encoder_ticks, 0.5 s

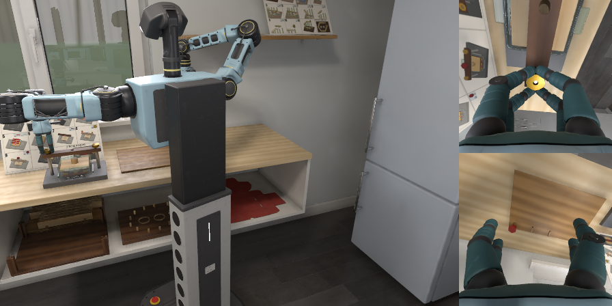R joints -6 136 28 126 -43 75 135, 348 -218 317, 0 0 -100, 0 100 0, 112, tips 19 -66 131, 19 66 131, -19 66 131, -19 -66 131. L joints 97 75 -103 99 -90 83 -165, 459 396 140, 0 0 -100, -99 16 0, 0, tips 19 8 130, 19 -7 130, -19 -7 129, -19 7 130. Torso joints 753. Base. Camera -1012 560 656, 73 -56 -38, -61 -79 1
1975,3599,2363,3487,1560,2907,3580,112,19,-66,131,19,66,131,-19,66,131,-19,-66,131,3150,2899,877,3180,1029,2996,175,0,19,8,130,19,-7,130,-19,-7,129,-19,7,130,753,0,0,2048

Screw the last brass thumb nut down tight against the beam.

1974,3599,2363,3485,1559,2906,3579,112,19,-66,131,19,66,131,-19,66,131,-19,-66,131,3151,2899,878,3179,1030,2998,183,22,18,19,131,19,-19,131,-19,-19,131,-19,19,131,753,0,0,2048
